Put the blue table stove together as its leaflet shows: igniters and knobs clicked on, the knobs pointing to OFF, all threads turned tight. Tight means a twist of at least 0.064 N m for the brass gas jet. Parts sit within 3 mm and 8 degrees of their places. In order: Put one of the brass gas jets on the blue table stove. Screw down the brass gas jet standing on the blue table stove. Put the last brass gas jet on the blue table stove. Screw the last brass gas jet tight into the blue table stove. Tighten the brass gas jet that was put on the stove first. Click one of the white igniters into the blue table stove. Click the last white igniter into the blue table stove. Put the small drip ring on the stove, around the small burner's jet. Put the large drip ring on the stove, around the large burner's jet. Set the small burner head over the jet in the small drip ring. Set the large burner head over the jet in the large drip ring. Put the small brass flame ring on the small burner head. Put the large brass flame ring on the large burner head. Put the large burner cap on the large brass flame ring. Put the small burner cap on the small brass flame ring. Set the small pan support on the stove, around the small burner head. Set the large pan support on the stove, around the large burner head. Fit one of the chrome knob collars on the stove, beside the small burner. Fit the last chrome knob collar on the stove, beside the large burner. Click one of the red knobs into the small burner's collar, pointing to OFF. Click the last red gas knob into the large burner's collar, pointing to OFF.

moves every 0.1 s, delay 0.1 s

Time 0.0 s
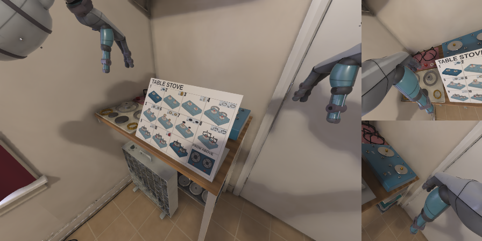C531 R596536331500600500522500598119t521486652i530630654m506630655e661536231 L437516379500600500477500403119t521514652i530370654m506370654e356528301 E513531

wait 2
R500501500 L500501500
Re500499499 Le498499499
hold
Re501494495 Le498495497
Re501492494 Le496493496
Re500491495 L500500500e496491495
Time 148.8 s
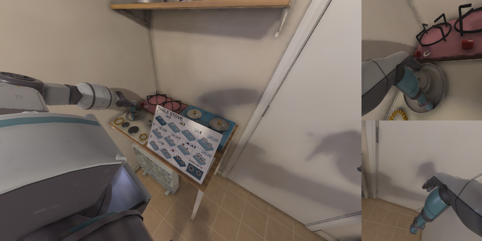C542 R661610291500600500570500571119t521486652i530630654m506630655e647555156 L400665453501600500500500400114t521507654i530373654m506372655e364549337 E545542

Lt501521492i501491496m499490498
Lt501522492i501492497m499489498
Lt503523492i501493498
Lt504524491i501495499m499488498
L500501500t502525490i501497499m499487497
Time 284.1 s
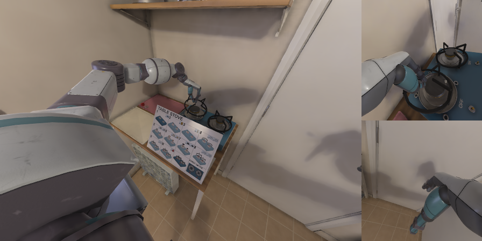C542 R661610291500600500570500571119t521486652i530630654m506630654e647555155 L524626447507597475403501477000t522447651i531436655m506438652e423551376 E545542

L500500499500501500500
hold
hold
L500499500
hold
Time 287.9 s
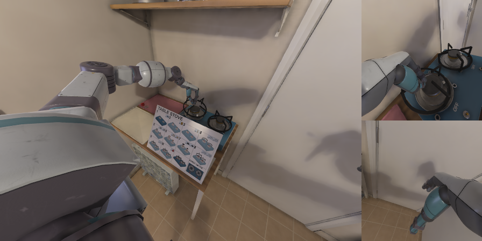C542 R661610291500600500570500571119t521486652i530630654m506630654e647555155 L522628444514596475408504462000t521446651i531436655m506439652e413551372 E545542

L497500495500493500500
L497499494500493500500
L496499494500493500500
L496499495501493500500
L497499494501493500500
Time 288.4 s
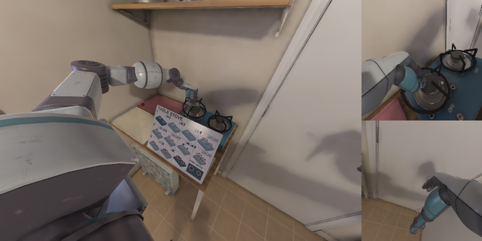C542 R661610291500600500570500571119t521486652i530630654m506630654e647555155 L520628441517596477414503450000t521446651i531436655m506439652e406550369 E545542

L497499494500493499500
L497499494500492500500
L497500494500492500500
L499498494500493500500
L498499494500493500500
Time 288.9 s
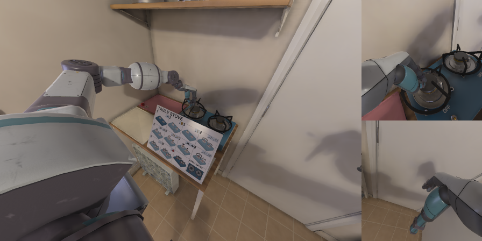C542 R661610291500600500570500571119t521486652i530630654m506630654e647555155 L519628438520596480420504440000t521446651i531436655m506439652e402548367 E545542

L497499494500493500500
L497500493500493500500
L499499494501493500500
L499499494501493500500e493494496
L499499493500493500500
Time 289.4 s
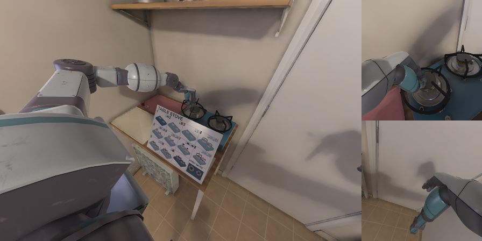C542 R661610291500600500570500571119t521486652i530630654m506630654e647555155 L518628435522596483429504429000t521446651i531436655m506439652e397547365 E545542

L499499493500493500500
L498500493500493500500
L499499494500493500500
L499499495500494500500
L500499494500494500500
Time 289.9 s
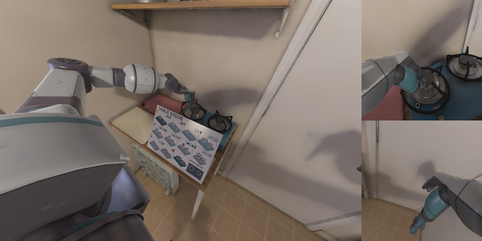C542 R661610291500600500570500571119t521486652i530630654m506630654e647555156 L518628432525596485438504421000t521446651i531436655m506439652e394546363 E545542

L500499494500494500500
L500499494501494500500
L500499495501495500500
L500499495500495500500
L500499496500495500500
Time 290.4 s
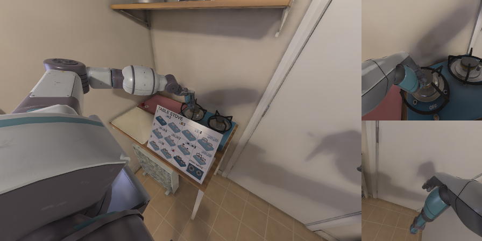C542 R661610291500600500570500571119t521486652i530630654m506630654e647555156 L518628430526596488447504416000t521446651i531436655m506439652e392546362 E545542

L500499497500496500500
L500499498
L500499499500499500500
hold
hold
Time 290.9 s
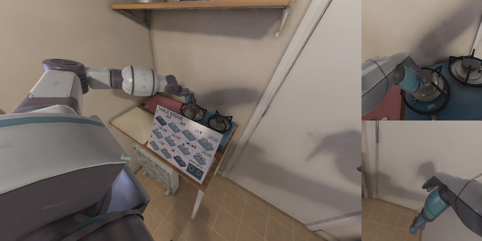C542 R661610291500600500570500571119t521486652i530630654m506630654e647555156 L518628429527596489450504413000t521446651i531436655m506439652e391546361 E545542

hold
L499501500
L498502500500499500500
L497503499500498501500
L497502499
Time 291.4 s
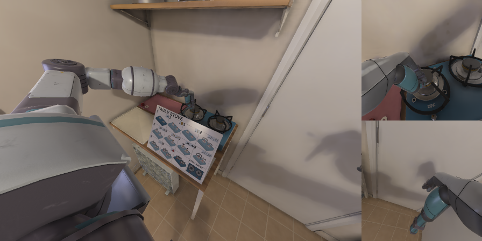C542 R661610291500600500570500571119t521486652i530630654m506630654e647555156 L517629429526596490451504413000t521446651i531436655m506439652e391546361 E545542

L498502499500498500500
L498503500
L497503499500499500500
L497503499500499500500
L497503499500498500500
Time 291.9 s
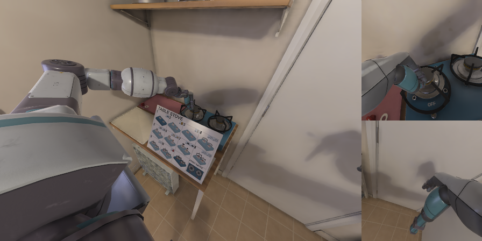C542 R661610291500600500570500571119t521486652i530630654m506630654e647555156 L516631428527596490453504412000t521446651i531436655m506439652e391547361 E545542

L498502499
L498502499500499500500
L498502500500499500500
L497503501
L497503501
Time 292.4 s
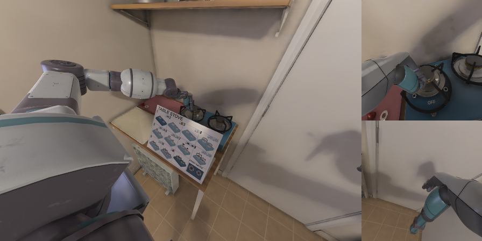C542 R661610291500600500570500571119t521486652i530630654m506630654e647555156 L514632428527596490455504411000t521446651i531436655m506439652e390547360 E545542

L498503500
L498503500
L498503501
L497503501
L498503500
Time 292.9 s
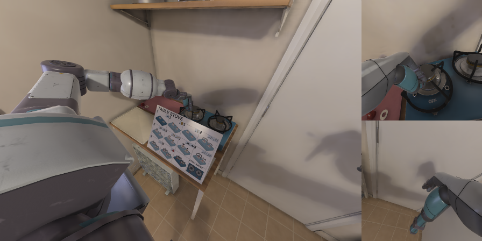C542 R661610291500600500570500571119t521486652i530630654m506630654e647555156 L513634429527596490455504411000t521446651i531436655m506439652e390547360 E545542

L498503500
L498503500
L498502501
hold
L500500500
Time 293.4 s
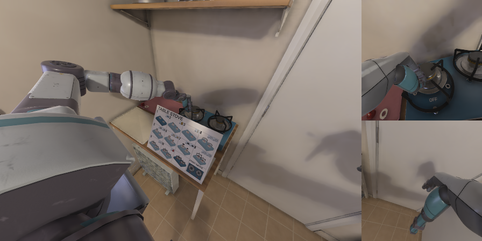C542 R661610291500600500570500571119t521486652i530630654m506630654e647555156 L512636429527596490455504411000t521446651i531436655m506439652e389548360 E545542

hold
hold
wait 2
L499500500
L499501500
L499502500
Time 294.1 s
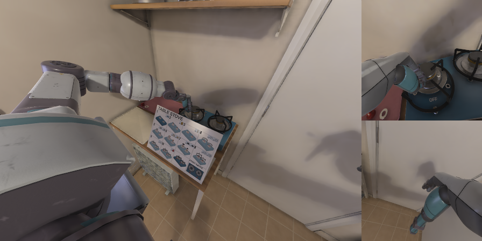C542 R661610291500600500570500571119t521486652i530630654m506630654e647555156 L512636429527596491455504411000t521446651i531436655m506439652e389548360 E545542

L499502500
L499502500
Li498517492
L499501500
hold
hold
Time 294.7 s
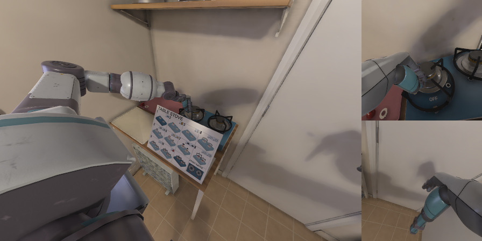C542 R661610291500600500570500571119t521486652i530630654m506630654e647555156 L512637429527596491455504411000t522446651i534437654m506439652e389548360 E545542

Li495515493
hold
Lt502490496i497509496m500498500
L499500500t501507500i500494499m500490501
Lt500518502i500485500m500484502
L498500501t500519502i500485501m500486502
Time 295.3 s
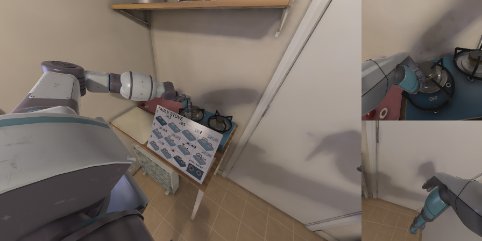C542 R661610291500600500570500571119t521486652i530630654m506630654e647555156 L511637429527596491455504411000t521448650i530432654m506433652e389548360 E545542

Lt500513502i500488501m500490502
L498500501i500491501
L499500501
L499499501i500493501
Lt500499500
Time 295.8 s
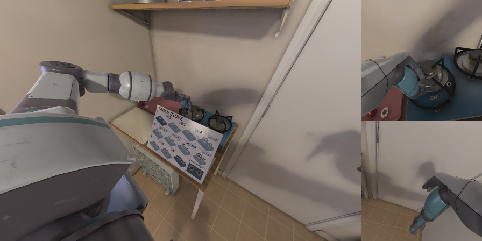C542 R661610292500600500570500571119t521486652i530630654m506630654e647555156 L511637429527596491455504411024t521465653i530421654m506420655e389548360 E545542

L499499501
L499499501
L499499501
L499499500i499497501
L499498500
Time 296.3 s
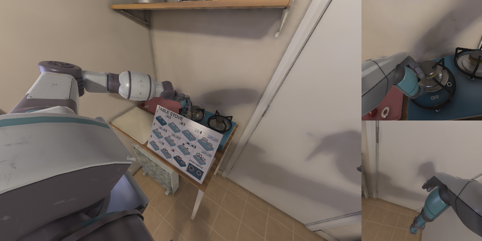C542 R661610292500600500570500571119t521486652i530630654m506630654e647555156 L510636429527596491455504411025t521464653i530418654m506420655e388548359 E545542

L499494500i500499501
L500490500
L500486500i500503500
L500483500i500503499
L500478500i500503499
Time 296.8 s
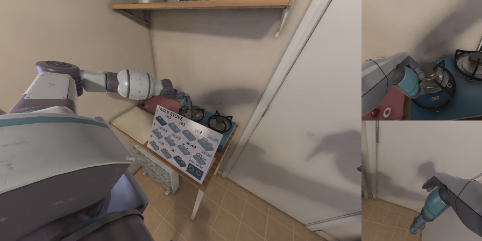C542 R661610291500600500570500571119t521486652i530630654m506630654e647555156 L510632429527596491455504411025t521464653i529418655m506420655e386547358 E545542

L500475500
L500475500
L500477500
L500485500
hold
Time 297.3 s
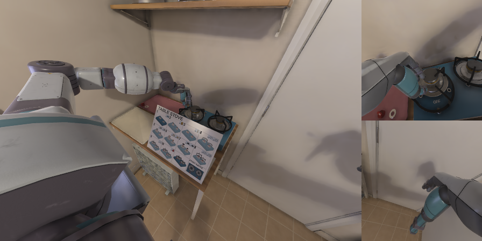C542 R661610292500600500570500571119t521486652i530630654m506630654e647555156 L510620429527596491455504411024t521464653i530420655m506420655e384546356 E545542

hold
hold
hold
hold
L503501503502507501500
L506501506503514503500
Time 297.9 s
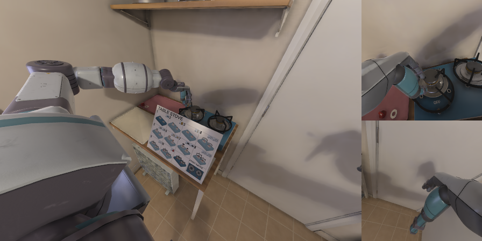C542 R661610292500600500570500571119t521486652i530630654m506630654e647555156 L510620429526596491453504412024t521464653i530420655m506420655e385546357 E545542

L507501509504518503500
L507501509504518503500
L506502507504518503500e513496509
L506501506504518503500
L506499506504518502500
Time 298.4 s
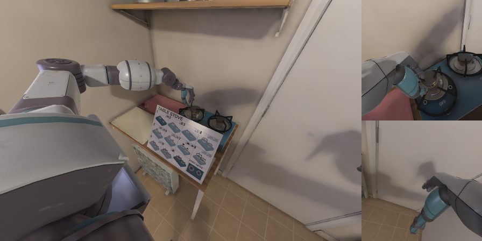C542 R661610292500600500570500571119t521486652i530630654m506630654e647555156 L513620433518598491427507432024t521464653i530420655m506420655e390545361 E545542

L505501505503518503500
L505502506503518503500
L506501506503519503500
L505501506504519503500
L506500506504518503500
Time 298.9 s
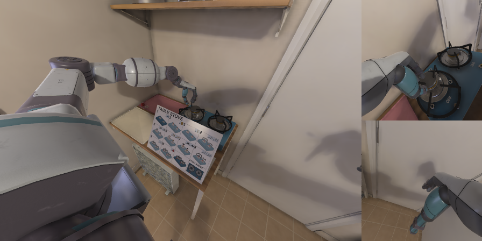C542 R661610292500600500570500571119t521486652i530630654m506630654e647555156 L515621436511599492410506456024t521464653i530420655m506420655e396545364 E545542

L505501506504518503500
L506501505503518503500
L505502506503518503500
L506502506504518503500e522499511
L507501507504518504500
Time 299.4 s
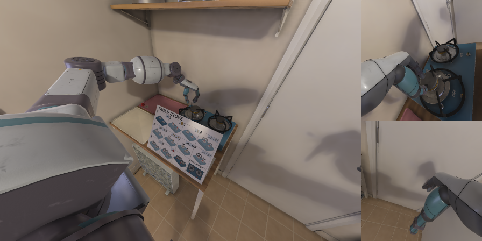C542 R661610291500600500570500571119t521486652i530630654m506630654e647555156 L518622439503600497401503490024t521464653i530420655m506420655e407546370 E545542

L507501506503517504500
L505501504502511502500
hold
hold
hold
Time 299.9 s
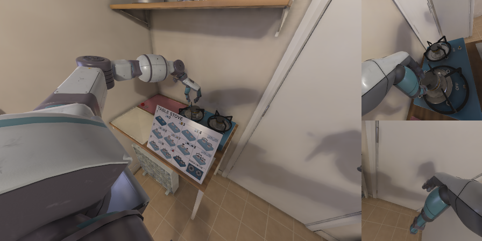C542 R661610291500600500570500571119t521486652i530630654m506630654e647555155 L519622441500600500400500506024t521464653i530420655m506420655e413546372 E545542

hold
hold
L500501501
hold
hold
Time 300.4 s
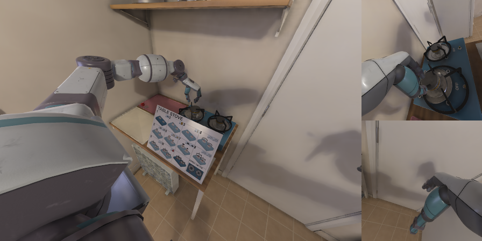C542 R661610291500600500570500571119t521486652i530630654m506630654e647555155 L519622441500600500400500506024t521464653i530420655m506420655e413546373 E545542

hold
L500509500
L501519500
L500525501
L500522501
L499516501
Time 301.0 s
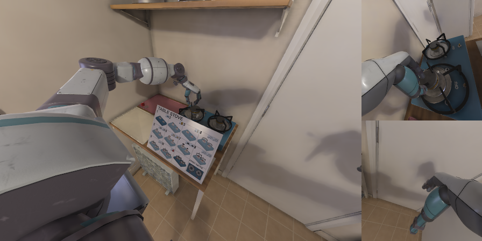C542 R661610291500600500570500571119t521486652i530630654m506630654e647555156 L519628441500600500400500506024t521464653i530420655m506420655e414549373 E545542

L500511499
L500505500
hold
hold
Lt500499500i500502500m500502500
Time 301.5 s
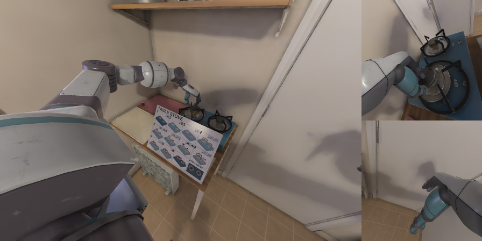C542 R661610291500600500570500571119t521486652i530630654m506630654e647555156 L519633442500600500400500506024t521464653i530420655m506420655e415550373 E545542

Lt500496500i500505500m500506500
Lt500496500
Lt500496500i500505500m500506500
Lt500496500i500505500m500506500
Lt500496500i500505500m500506500
Lt500496500i500505500m500506500
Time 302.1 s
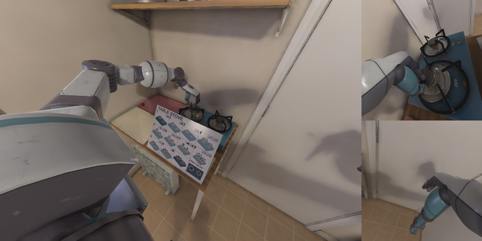C542 R661610291500600500570500571119t521486652i530630654m506630654e647555156 L519633442500600500400500506012t521459653i530427655m506428655e415550373 E545542

Lt500496500i500506500m500506500
Lt500496500i500506500m500501499
Lt501496498i500503498m500503498
Lt502486495i500508496m500505497
Lt503477491i500513493m501509496
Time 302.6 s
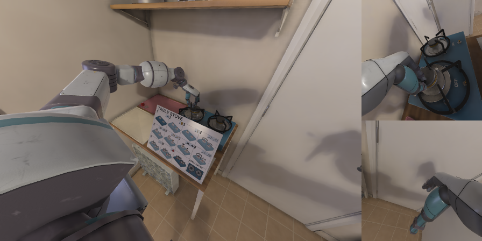C542 R661610291500600500570500571119t521486652i530630654m506630654e647555156 L519633442500600500400500506003t521456653i530433655m506432655e415550373 E545542

Lt503476491i499515494m501509496
hold
Li499514494
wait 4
L500499500
hold
hold
L500494500
L500489500
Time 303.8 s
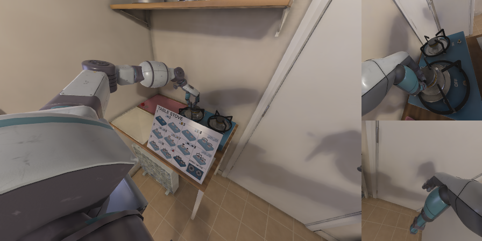C542 R661610291500600500570500571119t521486652i530630654m506630654e647555155 L519633441500600500400500506000t522454653i529434654m506433654e415550373 E545542

L500484500
L500483499e498491500
L500481499
L500481500
L500485500
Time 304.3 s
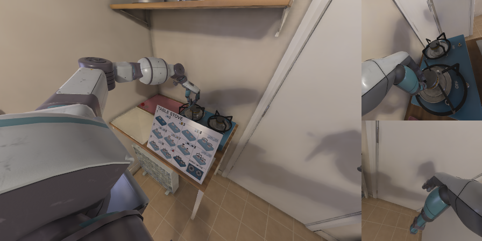C542 R661610291500600500570500571119t521486652i530630654m506630654e647555155 L519625441500600500400500506000t522454653i529433654m506434654e413547372 E545542

L501489500
L501494500499499501500t501476491m500507497
hold
L500499499499500500500
hold
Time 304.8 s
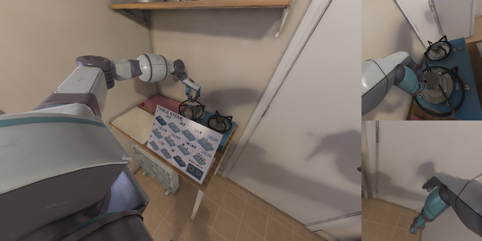C542 R661610291500600500570500571119t521486652i530630654m506630654e647555155 L519622441499600500400499505000t522454653i529433654m506434654e413546372 E545542

hold
L501497500500499500500
L504496500500498499500
L507495500500496499500
L509497500500494498500
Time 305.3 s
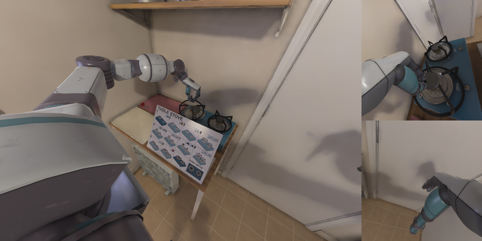C542 R661610291500600500570500571119t521486652i530630654m506630654e647555155 L520621441500600500400500504000t522454653i529433654m506434654e413546372 E545542

L509498501500493498500
L509499501500494498500
L507499500500495498500
L505499500
L502499500500498499500
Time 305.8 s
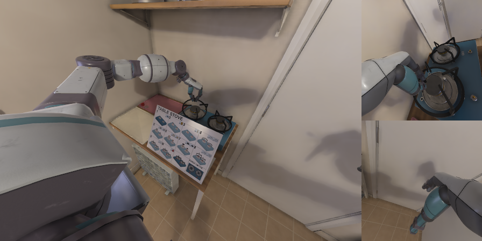C542 R661610291500600500570500571119t521486652i530630654m506630654e647555155 L525621442503600500400503494000t522454653i529433654m506434654e413546372 E545542

hold
hold
hold
L500498498
L499497496
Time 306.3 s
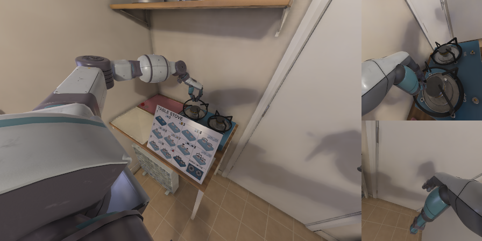C542 R661610291500600500570500571119t521486652i530630654m506630654e647555155 L525621442504600501400504493000t522454653i529433654m506434654e413546372 E545542

hold
L499499498
L500501499
L500503500
L500504501t500477491
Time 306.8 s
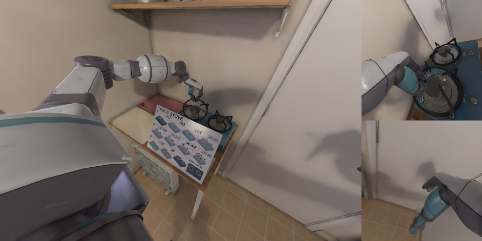C542 R661610291500600500570500571119t521486652i530630654m506630654e647555155 L525621441504600501400504493000t522454653i529433654m506434654e412546372 E545542

L500504502
L500504502
L500504503
L499504504500499501500
L499504504
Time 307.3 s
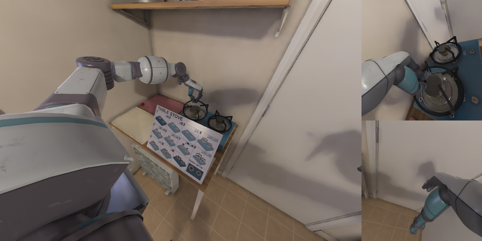C542 R661610291500600500570500571119t521486652i530630654m506630654e647555155 L525623442504600500400504492000t522454653i529433654m506434655e413547372 E545542

L500503503500499500500
L500504503500499500500
L499504504
L499504504501499500500
L499504504
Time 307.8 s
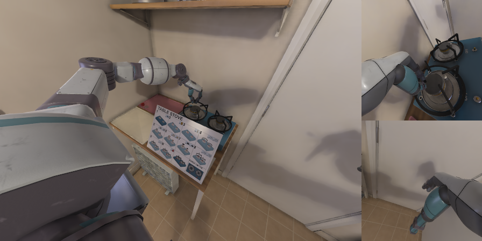C542 R661610291500600500570500571119t521486652i530630654m506630654e647555155 L525626444503600500400503491000t522454653i529433654m506434655e414548373 E545542

L499504504500499500500e503498501
L499504504500499500500
L500503503
L499504503501499500500
L500504504500498500500
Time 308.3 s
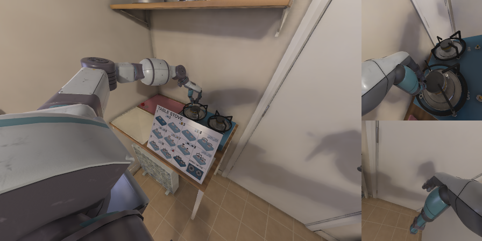C542 R661610291500600500570500571119t521486652i530630654m506630654e647555155 L524628446504600501401504489000t521454653i529433654m506433655e415548373 E545542

L499505504
L500505504
L500504503501499500500
L500504503
L499504503
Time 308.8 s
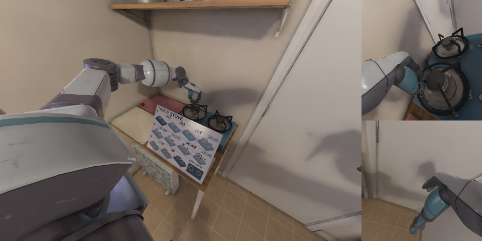C542 R661610291500600500570500571119t521486652i530630654m506630654e647555155 L524631447504600501401504486000t521454653i529433654m506433655e417549374 E545542

L500503502500499500500
L500501501
hold
hold
hold
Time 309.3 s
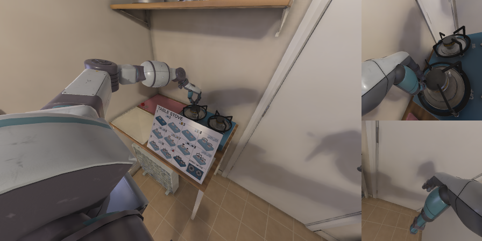C542 R661610291500600500570500571119t521486652i530630654m506630654e647555155 L524632448504600500401504485000t521454653i529433654m506433655e417550374 E545542

hold
L500501501
hold
L500502501t500476491i500513495m501509495
hold
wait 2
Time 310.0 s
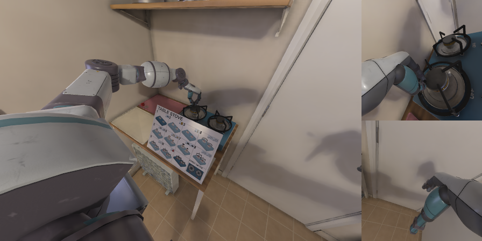C542 R661610291500600500570500571119t521486652i530630654m506630654e647555155 L524633449504600500401504485000t521454653i530433654m506433655e418550374 E545542

L500501500t500487495i500507497m500505497
Lt500499500i500501500m500501500
Lt500501500i500499500m500499500
L500498500
L500493500t500500499i500499500m500499500
L500486500i500499500m500499500
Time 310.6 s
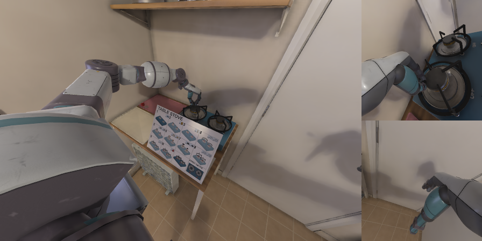C542 R661610291500600500570500571119t521486652i530630654m506630654e647555156 L524633449504600501401504485004t521456653i530431654m506431656e417550374 E545542

L500481500t500503500i500497500m500497500
L500481499
L500488499t500502500i500497500m500496499
L500495500t501500500i500498500
hold
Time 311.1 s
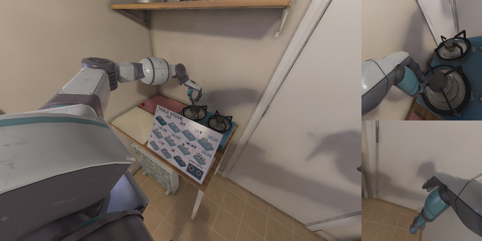C542 R661610291500600500570500571119t521486652i530630654m506630654e647555156 L524626449504600501401504485010t521458653i530428654m506427655e416548374 E545542

hold
Li500499500
Lt500501501i500496501m500501499
Lt500513503i499483504m501508493
Lt500531503i496464503m502521471
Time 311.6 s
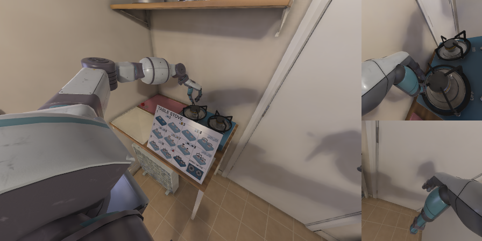C542 R661610291500600500570500571119t521486652i530630654m506630654e647555156 L524626449504600501401504485017t521462654i530420656m506429652e416548374 E545542

Lt500544500i494455499m502520451
Lt501537497i493463494m502507453
Lt500526496m501500473
Lt500513497
Lm500499496
